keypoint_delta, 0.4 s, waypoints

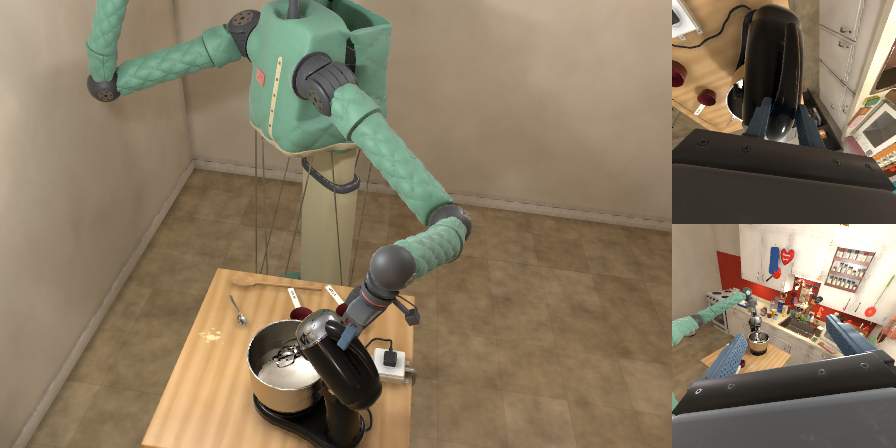R -504 471 1520, 38 7 -92, -84 -38 -37, 110. L 87 920 729, -32 94 -8, -55 -26 -79, 35. Camera 1309, 4 64 77, 100 -6 0

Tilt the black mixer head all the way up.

R501500500500500500500499500 L539508474490497546450480492
